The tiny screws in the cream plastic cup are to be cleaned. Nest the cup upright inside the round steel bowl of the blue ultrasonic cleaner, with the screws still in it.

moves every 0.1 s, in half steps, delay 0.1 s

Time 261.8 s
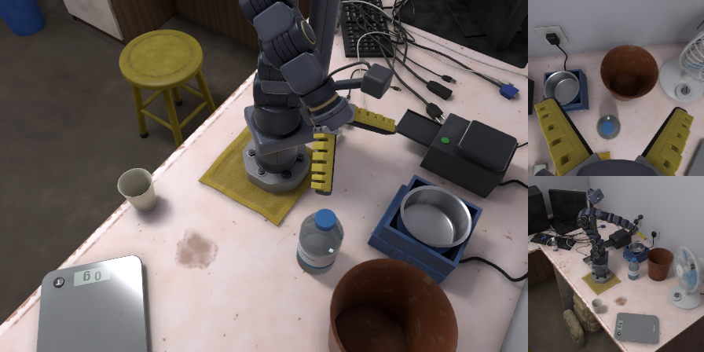C558 R529610324554568451428506431088e488559393

hold
R493506491
R482514480501500503500
R461528468502500504500
R441544458504502505500
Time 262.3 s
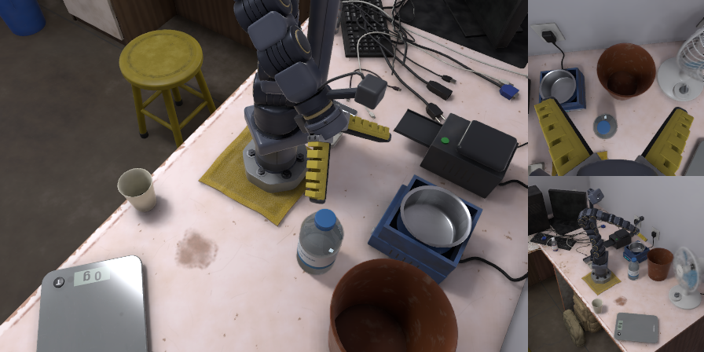C558 R526613321553569451428506431088e487560390

R426556463505506508500
R415558478506508510500
R411556494507512509500
R410554507505516508500
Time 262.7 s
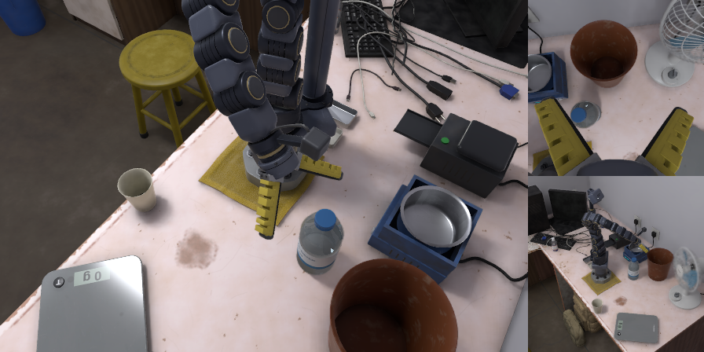C558 R509625315547574452425505434088e480564381

R411550517505518508500
R410548526505520508500
R410546535504522505500
R411542540504524505500
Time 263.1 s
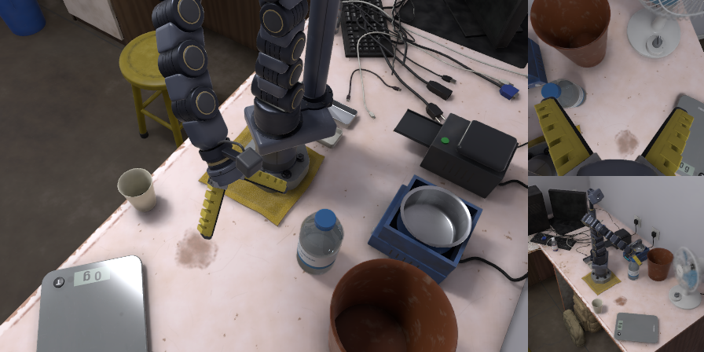C558 R489636319536578448416503446088e473568384

R413540544506524506500
R413538549506526506500
R416538552504526505500
R417538553503526502500e473522542
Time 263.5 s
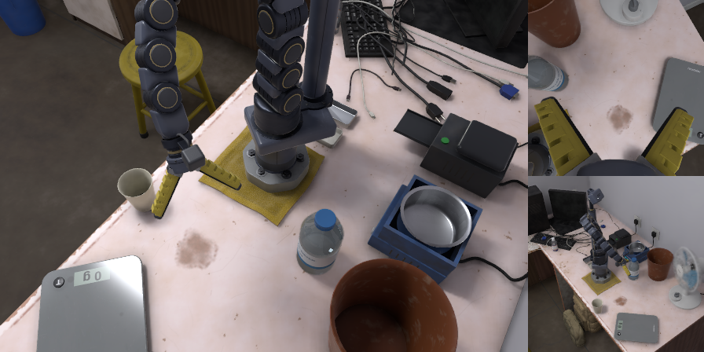C558 R470645330523580445407501463088e467572391

R419538554503528502500e471524541
R421538558503530502500
R422542561503530502500
R427544561503530502500
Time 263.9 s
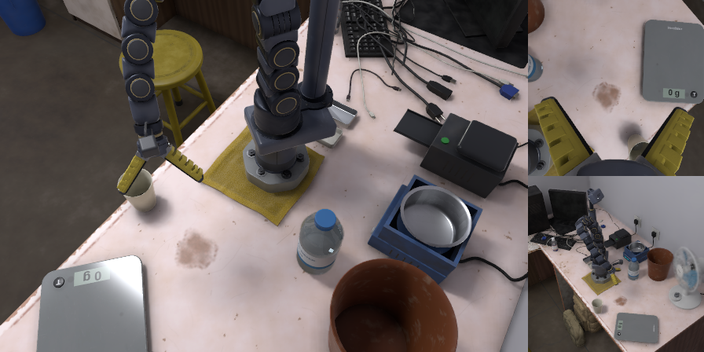C558 R452653342510582443401501485088e461577401

R432544564503530502500
R434548568502532501500
R440552569502532501500
R447554571503534499500
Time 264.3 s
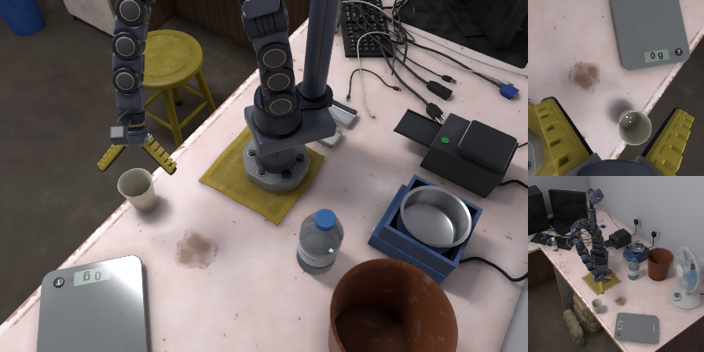C558 R437664357495582443400500508088e455584410

R451554571502534501500
R458552568500532500500
R467544555500526500500
R480528537502518501500
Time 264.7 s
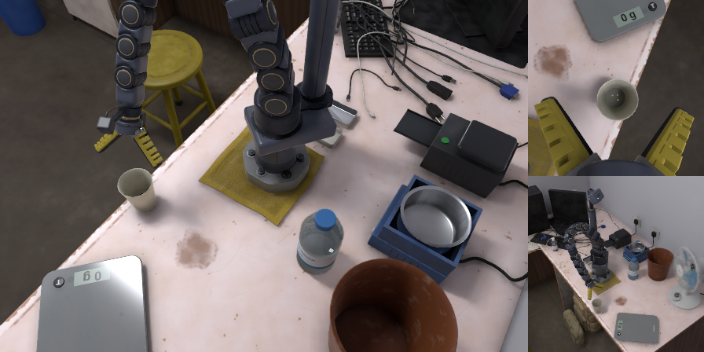C558 R426675372482582446405500532088e450593422

R491514520502510501500
R496504507
hold
hold
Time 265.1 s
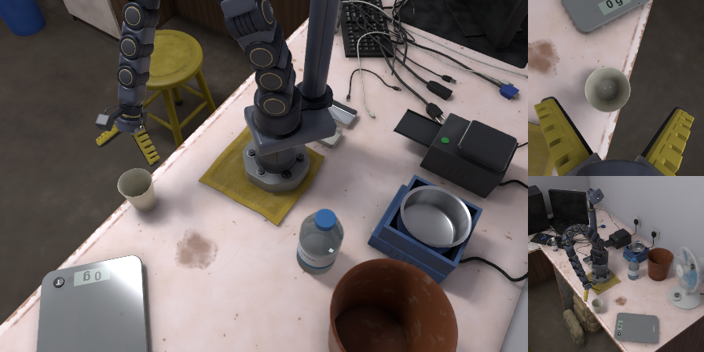C558 R424678376478583448408500538088e450597425

R503514495500500500493
R504526489
R504526489
R502524492
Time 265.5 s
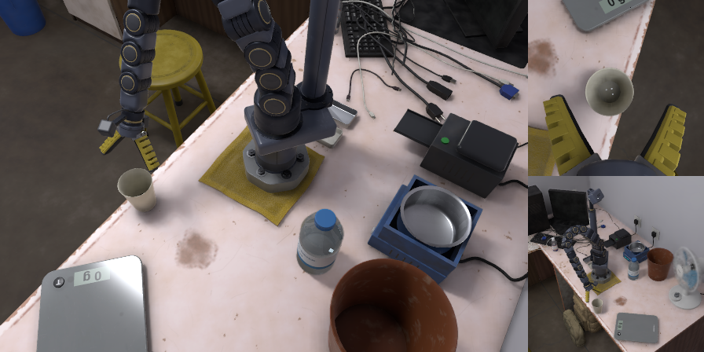C558 R425682374479583448408500538082e448600425

R501522494
R501520494
R500520493e484514488
R501522491e479512481
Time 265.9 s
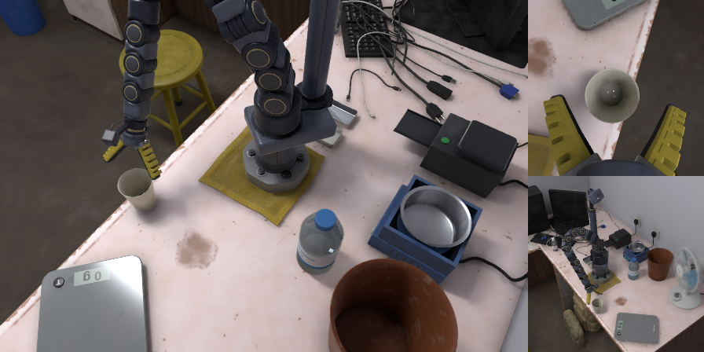C558 R425686373478583448408500538082e445605425

R502534485e470522473
R502542480e466532471
R501532487e476528481
R500520493e486518489
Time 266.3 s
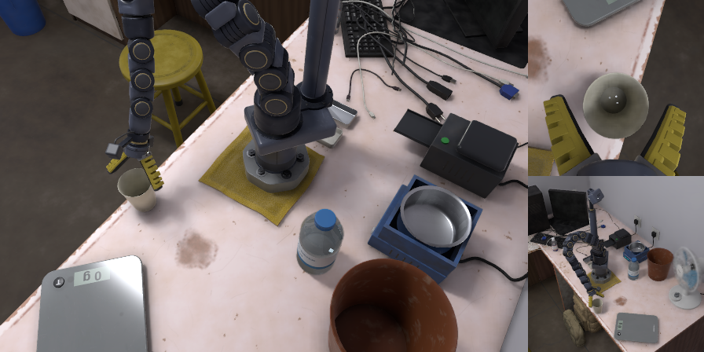C558 R425694370478583448408500539082e440609420

R499510497e493508496
Re497502498
hold
hold
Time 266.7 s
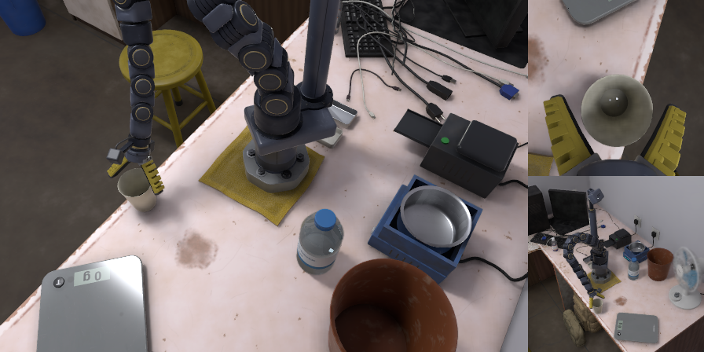C558 R425696369478583448408500539082e438612418

R500500500500500500481
hold
hold
hold
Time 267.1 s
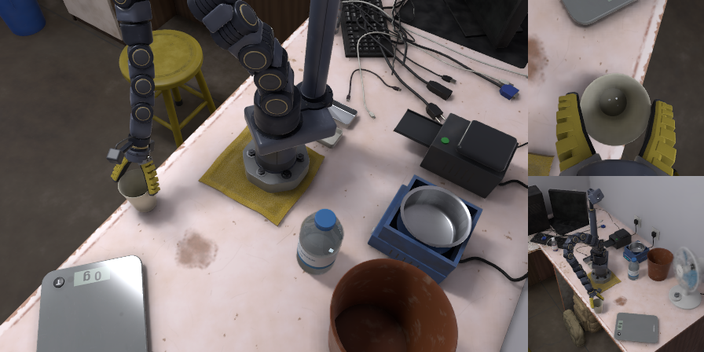C558 R425696369478583449408500539067e438612418

R500498500
R500488500500500500494
R501474498500498500500
R502452492500494500500
